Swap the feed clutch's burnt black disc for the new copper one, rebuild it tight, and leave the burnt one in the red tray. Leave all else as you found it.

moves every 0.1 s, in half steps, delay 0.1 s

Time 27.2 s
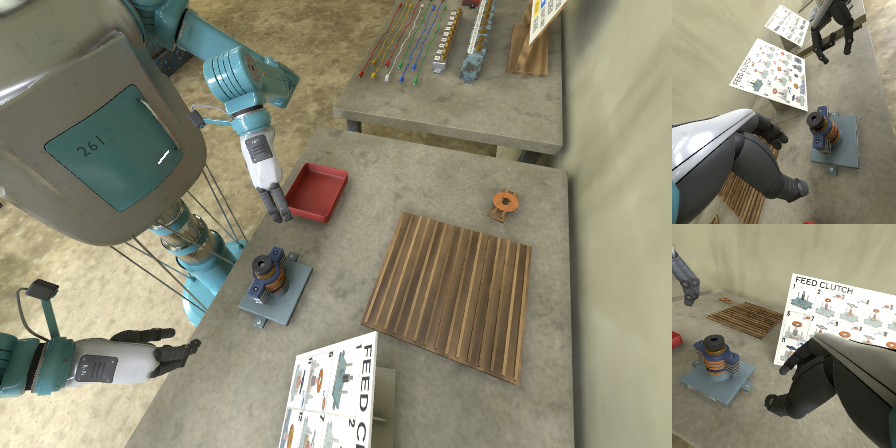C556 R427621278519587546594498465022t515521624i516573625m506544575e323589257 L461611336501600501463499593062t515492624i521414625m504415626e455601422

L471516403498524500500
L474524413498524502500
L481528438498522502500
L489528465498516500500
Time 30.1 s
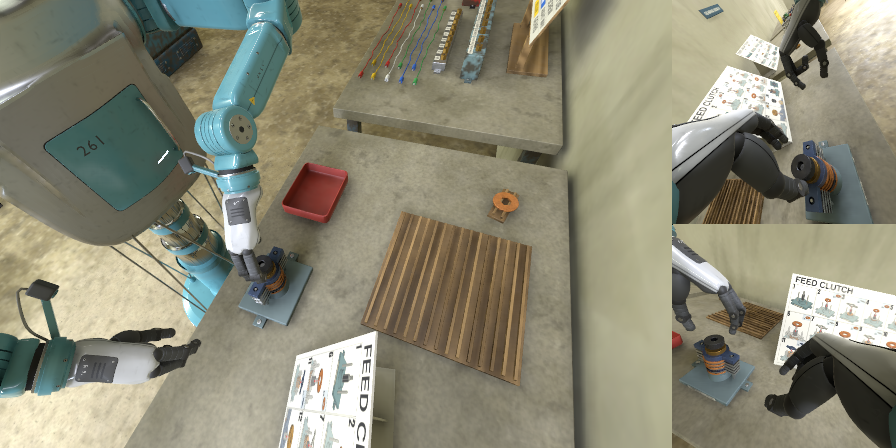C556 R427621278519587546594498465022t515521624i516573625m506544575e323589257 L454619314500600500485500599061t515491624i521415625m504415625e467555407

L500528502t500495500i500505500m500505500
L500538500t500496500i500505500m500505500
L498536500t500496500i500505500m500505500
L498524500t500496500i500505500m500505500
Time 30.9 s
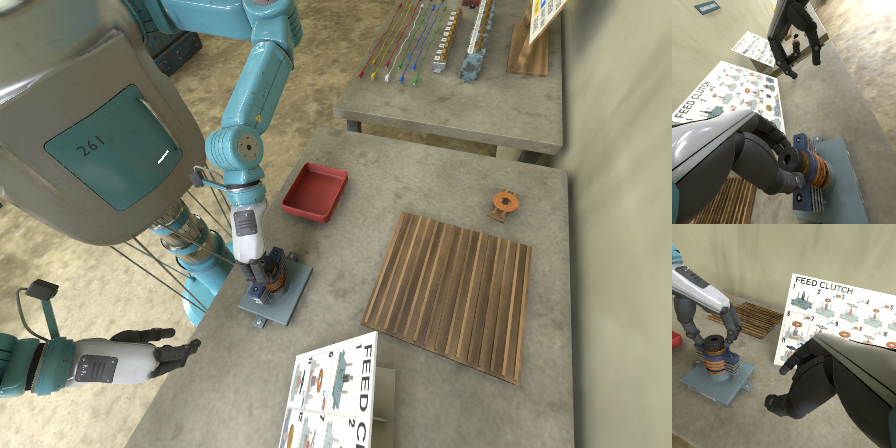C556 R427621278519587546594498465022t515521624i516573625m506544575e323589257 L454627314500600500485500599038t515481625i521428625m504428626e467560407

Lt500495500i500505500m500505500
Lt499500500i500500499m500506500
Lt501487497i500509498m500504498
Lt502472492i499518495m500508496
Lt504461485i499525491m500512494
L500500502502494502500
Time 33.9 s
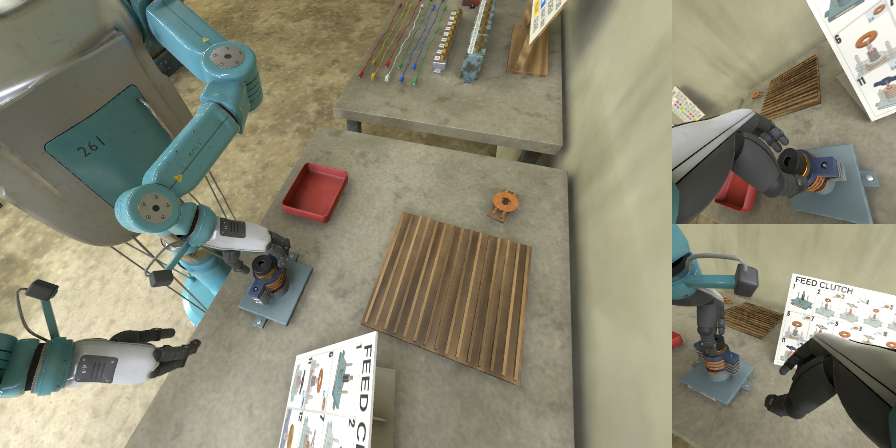C556 R427621278519587546594498465022t515521624i516573625m506544575e323589257 L456627313500600500402500479054t517488624i521418626m504419625e449572379

L549500486500522500500
L543500492500522498500t499494500i500501500
R502500500 L538500503500522498500t498490500
L531500515500522500500t495488500
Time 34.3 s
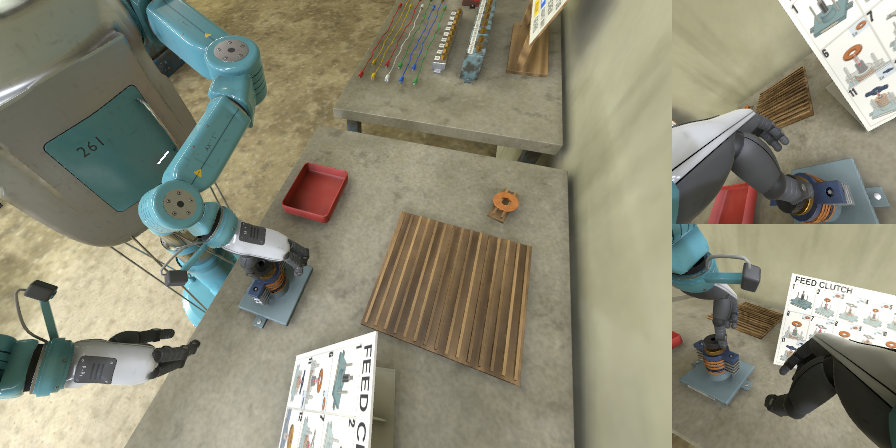C556 R427621278519587546594498465022t515521624i516573625m506544575e323589257 L464627310500600500400500494063t520496624i521418626m504418625e451571380

L522502526500524500500t491488500
L507502531500524500500t488492500
L489502529500526500500t487498499
L476504520502526500500t490504499
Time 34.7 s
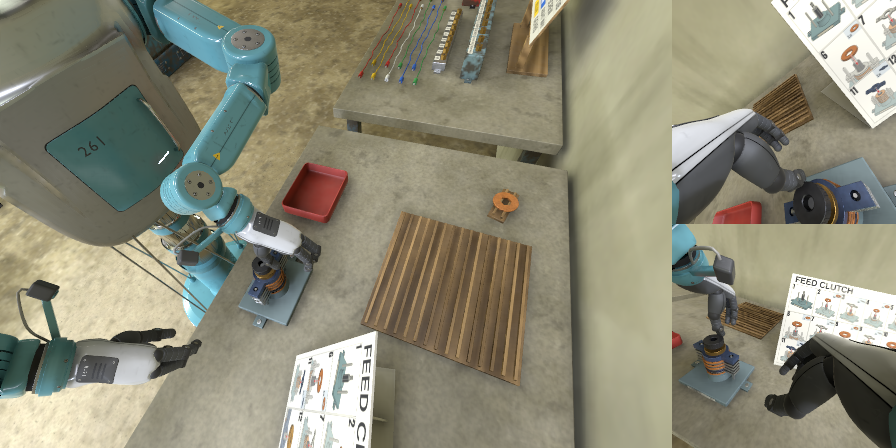C556 R428621278519587546594498465022t515521624i516573625m506544575e323589257 L468626314500600499400500510045t517478624i521419626m504418625e456570388

L469504509502524500500t494507500e512494519
L466502497500524500500t498509500e505492509
L465500485500524500500t501511501
L468500473500524500500t505511501
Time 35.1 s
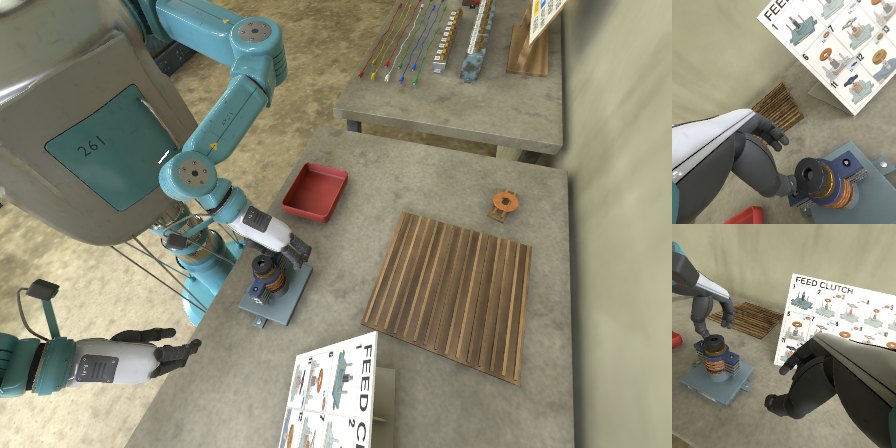C556 R428621278519587546594498465022t515521624i516573625m506544575e323589257 L463627316500600500404500527048t506481623i521419626m504418625e459569392

L477500464500522502500t508509501
L488500459498522502500t512504501
L504498458498522500500t514498502
L517498465500522498500t513492501
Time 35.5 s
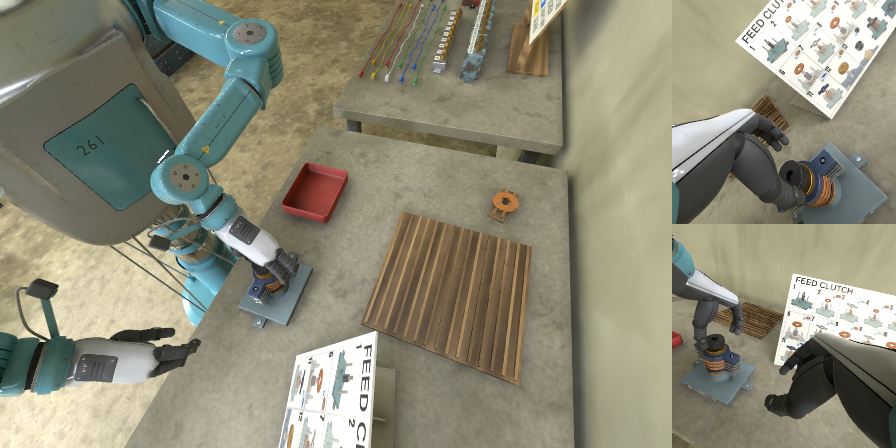C556 R427621278519587546594498465022t515521624i516573625m506544575e323589257 L458627309499600500410499543065t510498624i521419626m504418625e458569390

L528500476500522500500t508488501
L531500489498522500500t502486500
L530500503498522500500t498487500
L525500514500522500500t495490500
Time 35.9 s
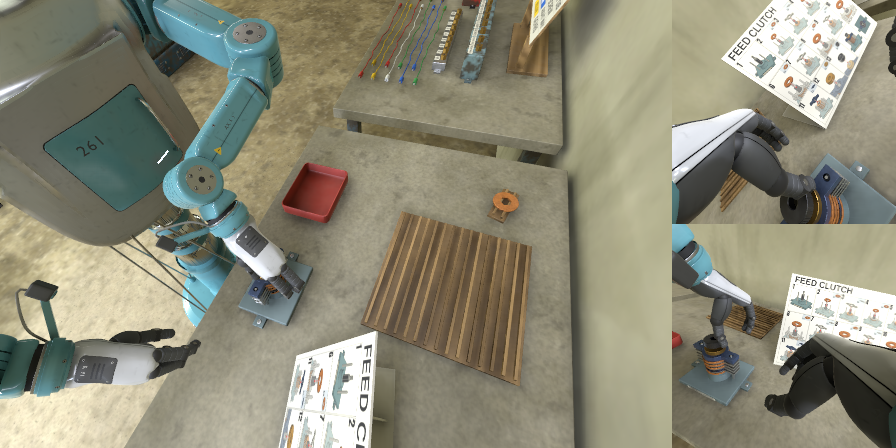C556 R427621278519587546594498465022t515521624i516573625m506544575e323589257 L462626304499600500417500557056t526490624i521419626m504418625e458569390

L516502526500522500500
L503502530500524500500t491500500e523492538
L489504529500524500500t489506501
L476506524502524500500t487512501
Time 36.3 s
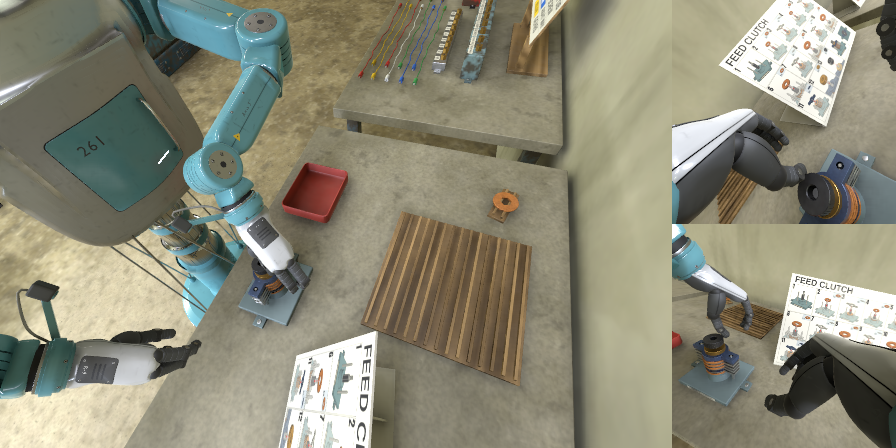C556 R428621278519587546594498465022t515521624i516573625m506544575e323589257 L465626308500600499427500569040t522473623i521419626m504418625e462568396

L463506515502526500500t490517501
L456504502500526500500t496520501
L455502488500524502500t502518501
L460502476500522502500t508513501
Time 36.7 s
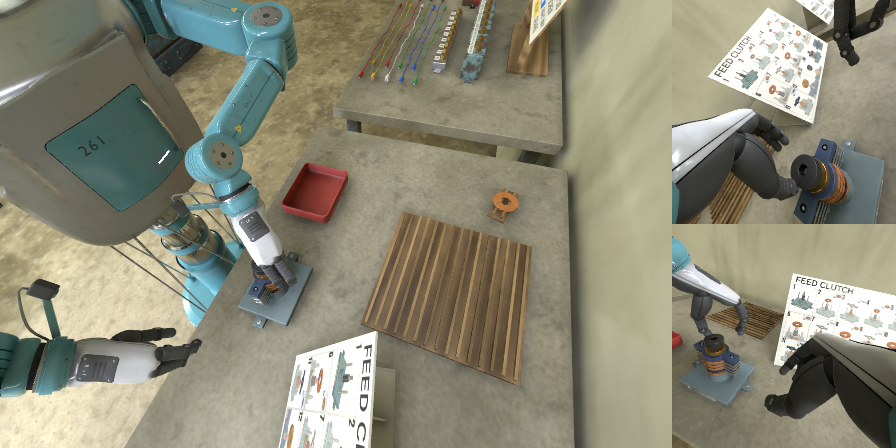C556 R428621278519587546594498465022t515521624i516573625m506544575e323589257 L460626311500600500440500580054t504488623i521419626m504418625e464567401

L471500467500522502500t512505501
L483500462500522500500t513497501
L499498462498522500500t511492501
L513500467498522500500t505488500
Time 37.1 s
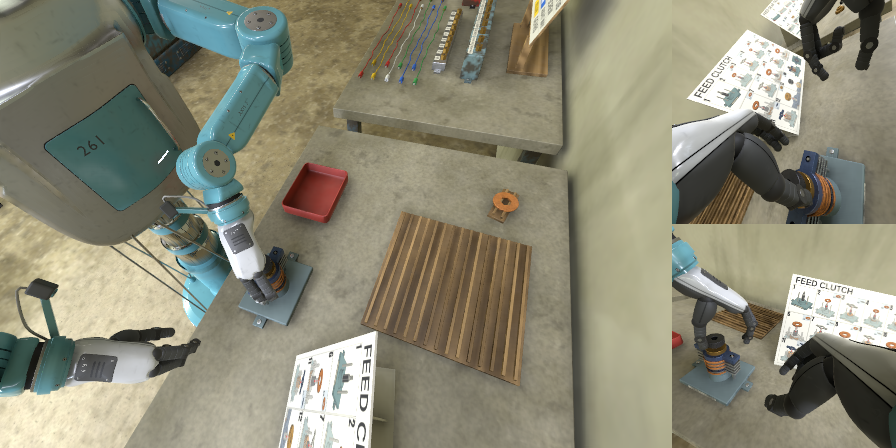C556 R427621278519587546594498465022t515521624i516573625m506544575e323589257 L454626305500600501454499589067t517501624i521419626m504418625e462567397

L524500480500522500500t500486500
L529500495500524500500t496486500e504492504
L530500507500524500500t494489500
L526502518500524498500t491494500
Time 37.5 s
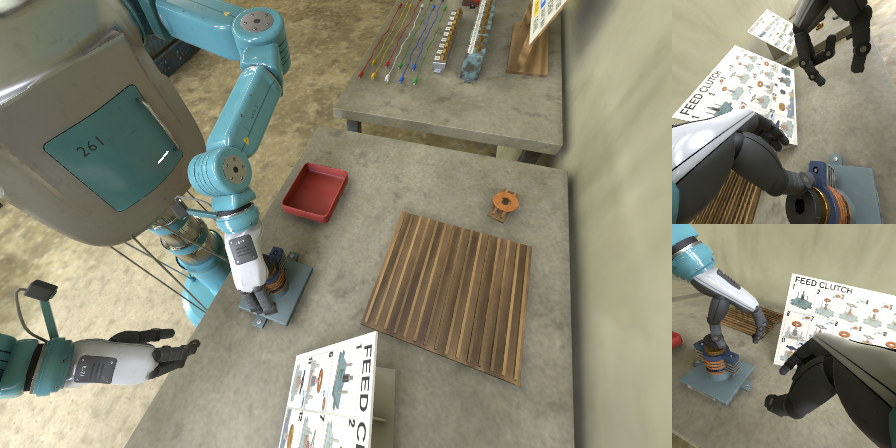C556 R427621278519587546594498465022t515521624i516573625m506544575e323589257 L457626301499600500469500595052t527485624i521419626m504418625e461567395

L516502528500524500500t489501501
L501504534500524500500t487506501
L487504535500524500500t488512501
L473506532502524500500t493517501
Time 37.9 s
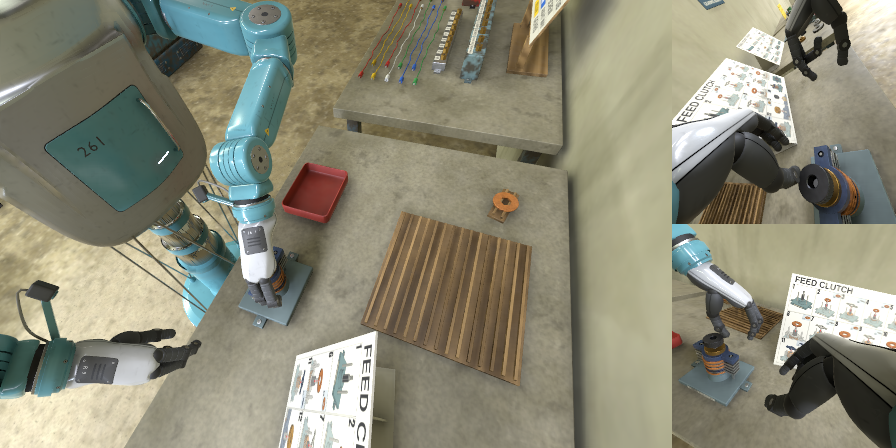C556 R428621278519587546594498465022t515521624i516573625m506544575e323589257 L460625305500600500485500599039t513473623i521419626m504418625e464566400

L462506521502522502500t499519501
L455504506500522502500t505516501
L455500492500524502500t509509501
L463500485500520502500t512502502
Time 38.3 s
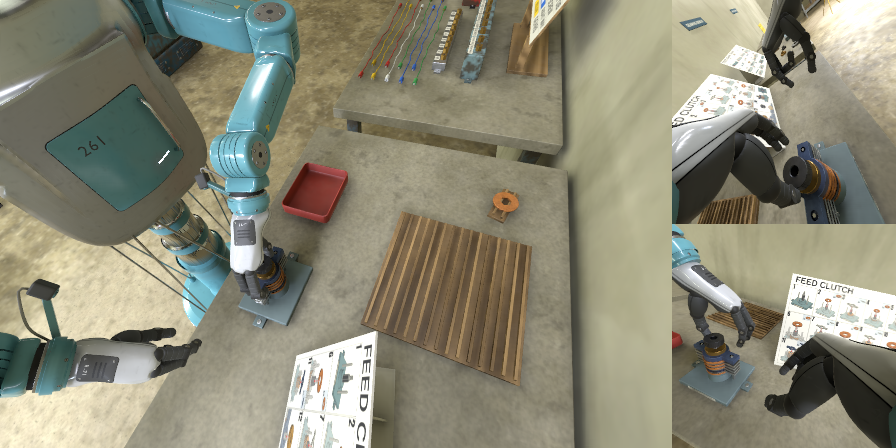C556 R428621278519587546594498465022t515521624i516573625m506544575e323589257 L454626309500600500501500600062t504496623i521419626m504418625e465567404

L477500488t513495502
Lt511490501
Lt507486501
Lt504485500
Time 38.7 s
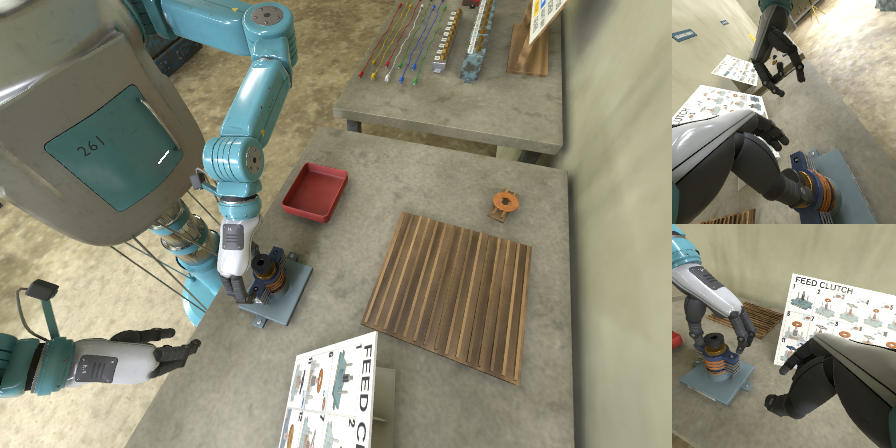C556 R427621278519587546594498465022t515521624i516573625m506544575e323589257 L450626307500600500508500600065t518499624i521419626m504418625e464567402

L498500498t500486500
Lt498487499
Lt496488499
Lt494489499
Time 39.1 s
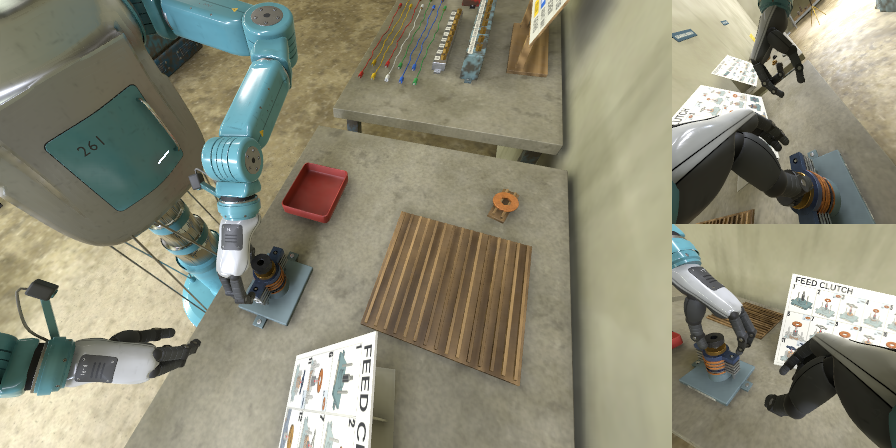C556 R427621278519587546594498465022t515521624i516573625m506544575e323589257 L450626307500600500508500600056t522489624i521419626m504418625e464567401

Lt493491499
Lt492493500
Lt491494500
Lt490495500
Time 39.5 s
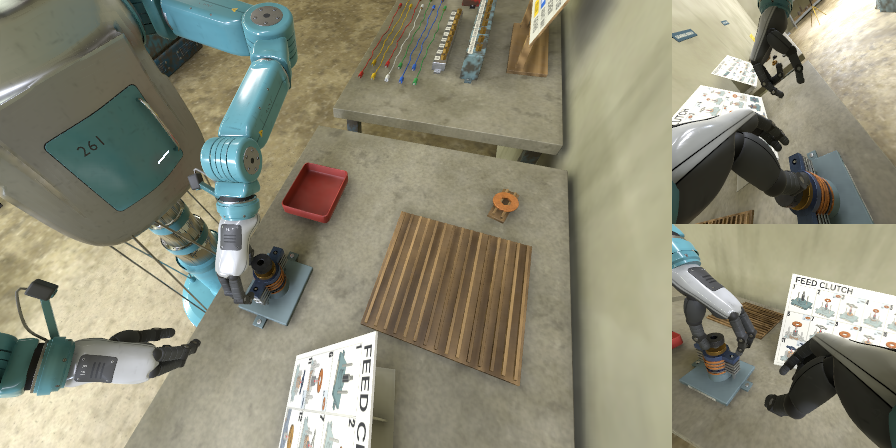C556 R427621278519587546594498465022t515521624i516573625m506544575e323589257 L449626307499600500507500600052t521485624i521419626m504418625e464567401

L503500490500508498500t489495499
L498500478500520498500t489495499
L501500472500528500500t488495499
L508500473500528500500t488496499
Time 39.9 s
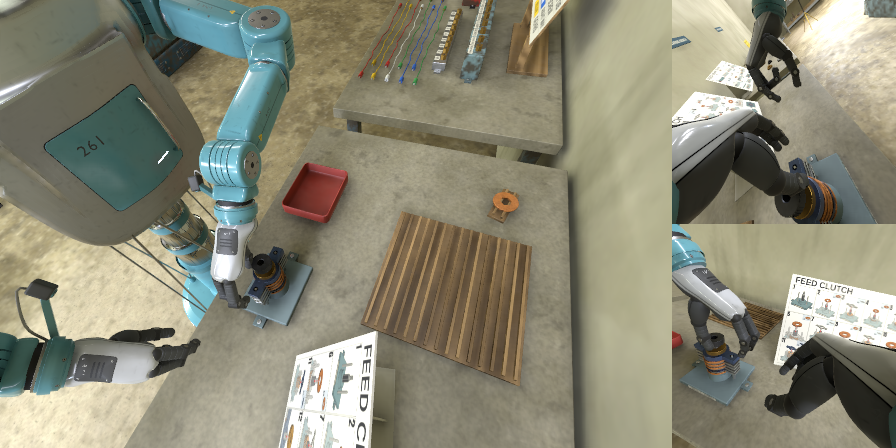C556 R427621278519587546594498465022t515521624i516573625m506544575e323589257 L448626305500600500516500599051t519485625i521419626m504418625e463568399

L520500480500528500500t487499499
L525500490500530500500t489503499
L524504504500530500500t494506499
L519502516500530500500t498507500
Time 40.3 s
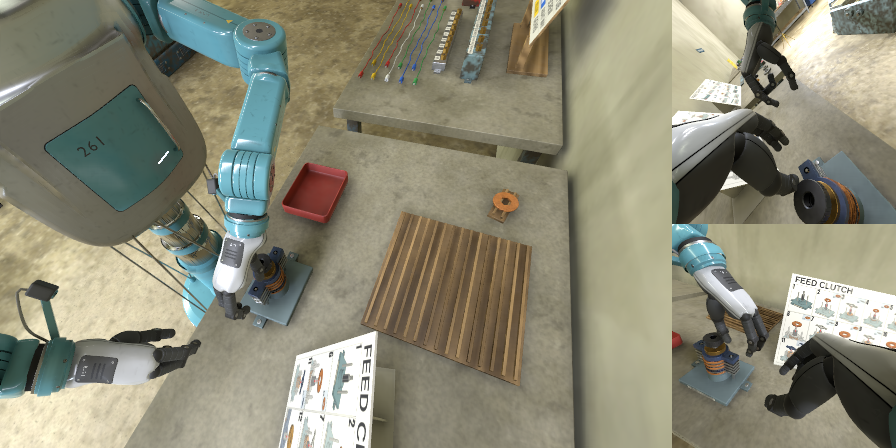C556 R427621278519587546594498465022t515521624i516573625m506544575e323589257 L451626301500600501535500594047t507480623i521419626m504418625e460570394

L512500523500528500500t503507501e501502506
L505500531500528500500t506506501e507500513
L493500534500528500500t507505501
L481500534500528500500t509504501
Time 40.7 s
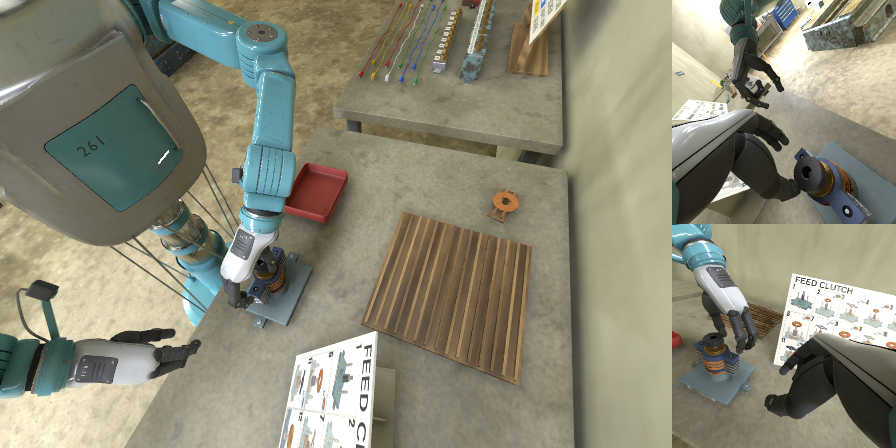C556 R427621278519587546594498465022t515521624i516573625m506544575e323589257 L454626306500600500554500584053t506487624i521419626m504418625e460571395

L469500529500528500500t511503501
L460500520500528500500t513499501
L462498525502528502500t512495501
L469498537502528502500t509490500
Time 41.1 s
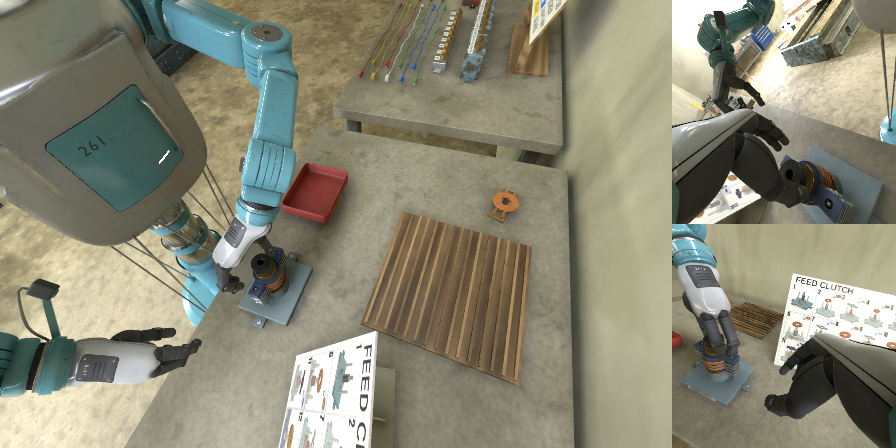C556 R428621278519587546594498465022t515521624i516573625m506544575e323589257 L449626312501600500570500572064t515497624i521419626m504418625e461573397

L505500529500520500500t504490500
L548502500t497496500
L556500483t495499500
L529500487t495501500
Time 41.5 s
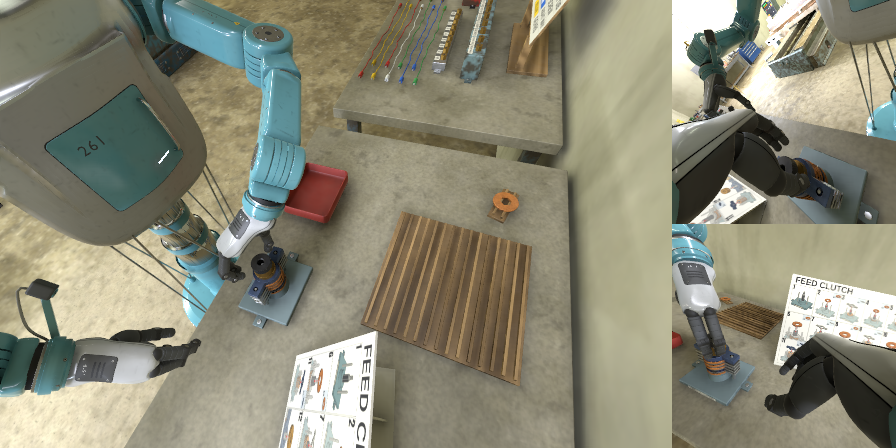C556 R427621278519587546594498465022t515521624i516573625m506544575e323589257 L452626315500600500578500563053t519487624i521419626m504418625e461574398

hold
hold
hold
hold
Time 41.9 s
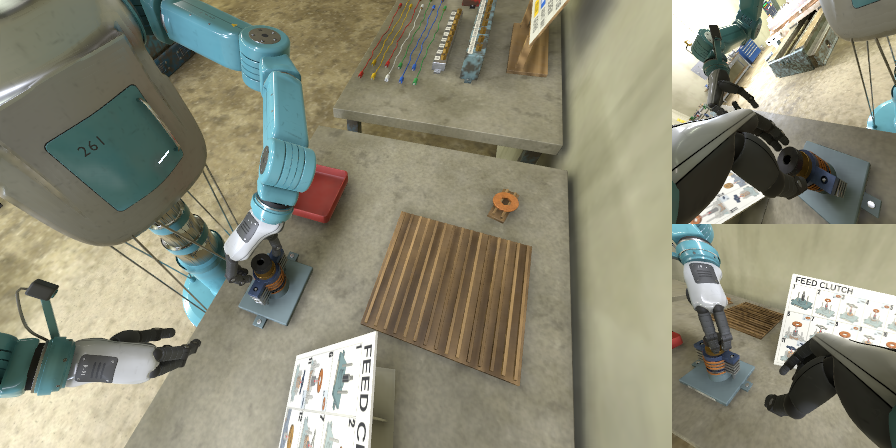C556 R427621278519587546594498465022t515521624i516573625m506544575e323589257 L454626314500600500578500563054t515487624i521419626m504418625e460573395

hold
hold
L502500498
hold
hold
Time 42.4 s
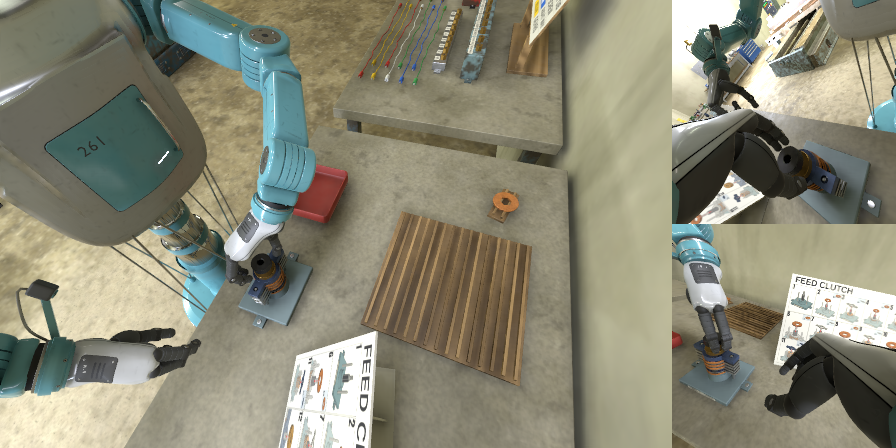C556 R427621278519587546594498465022t515521624i516573625m506544575e323589257 L454626314500600500577500563054t515487624i521419626m504418625e460573395

hold
Lt500497500i500503500m500503500
L498502500t500495500i500505500m500505500
Li500505500
L500502500t500496500i500506500m500505500
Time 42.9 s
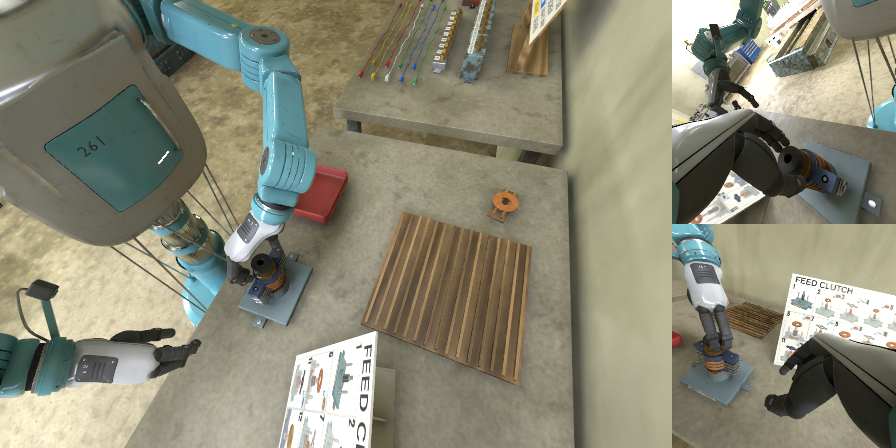C556 R427621278519587546594498465022t515521624i516573625m506544575e323589257 L454626314500600500578500563047t515484624i521422626m504422625e460573395

Lt500496500i500506500m500505500
Lt500496500i500506500m500505500
Lt500496500i500506500m500505500
Lt499496500i500503500m500505500
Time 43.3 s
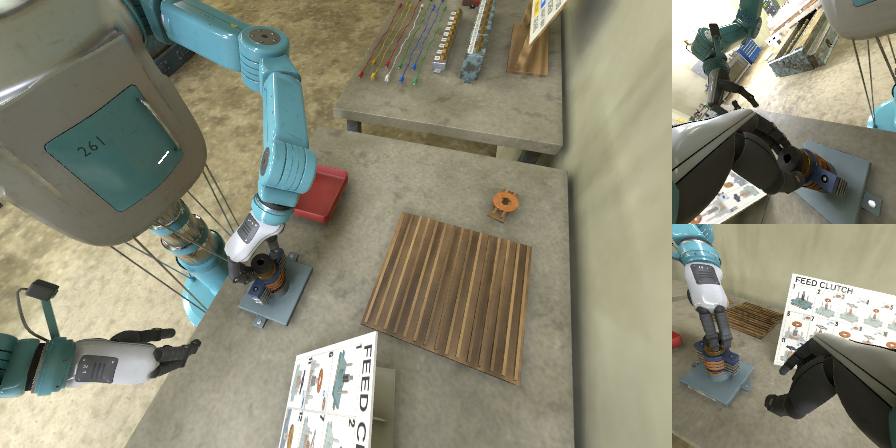C556 R427621278519587546594498465022t515521624i516573625m506544575e323589257 L454626314500600500577500563037t516480624i521429626m504428625e460574395

Lt499499500i500501499m500505500
Lt500501500m500505500
L500498500m500505500
L500496500500494500500t500490498i500507499m500502499
L502496500500460500500t501481496i500512498m500503498e519490538
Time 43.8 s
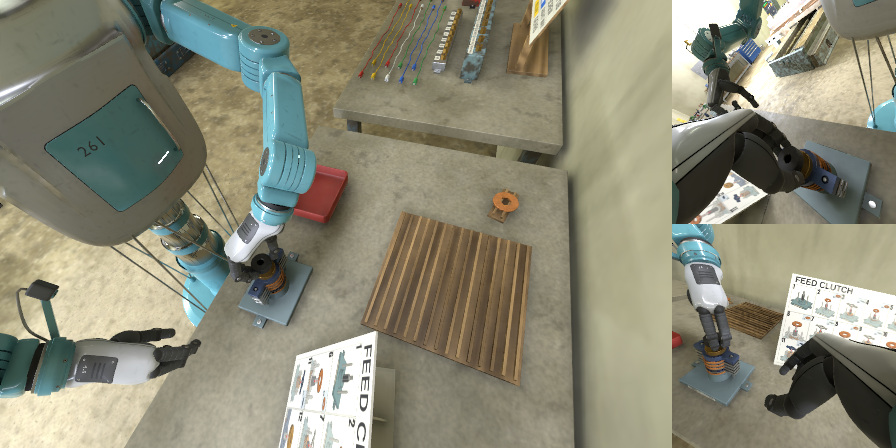C556 R427621278519587546594498465022t515521624i516573625m506544575e323589257 L454626314500600500578500563034t515480625i521429625m504433626e460574395

L504498502500422500500t501479495i500512497m501504497
L502496502500408500500t502481496
L500496500500414502500t502481495i499514496m501506498
L498496500500418502500t503478494i498516496m500508498e513482529
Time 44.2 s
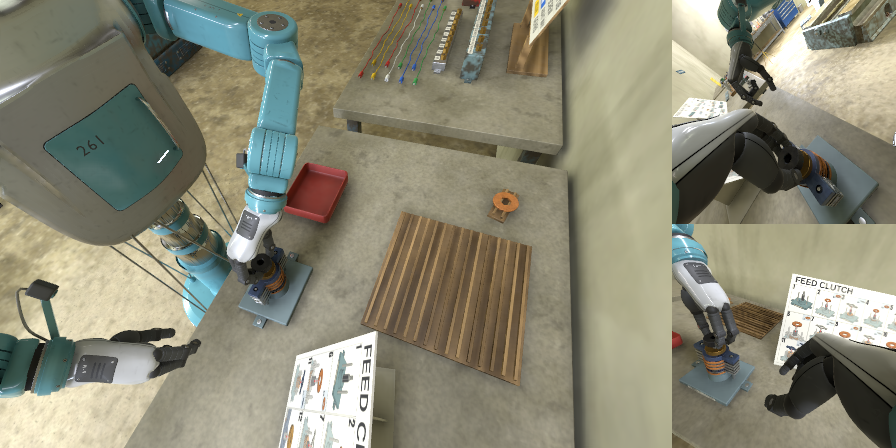C556 R427621278519587546594498465022t515521624i516573625m506544575e323589257 L454626314500600501543499590030t514476624i522430625m504432625e465571405

L498496500500416500500e505506516
L498496500500414500500t504478494
L500498500498406500500i499516495
L500498498500398500500
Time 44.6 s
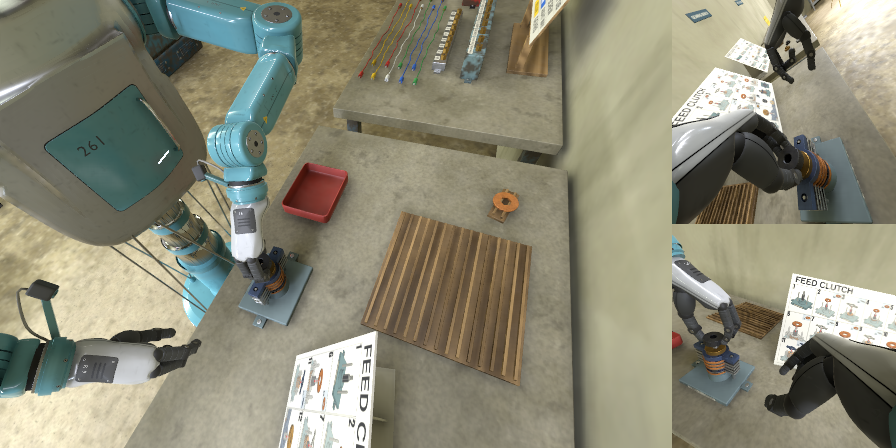C556 R427621278519587546594498465022t515521624i516573625m506544575e323589257 L454625314500600501485499599030t515477624i521430626m504433625e466570408

L498498498500392500500
L498498498500390500500
L500500500500390500500e457514418
L500500500502390500500
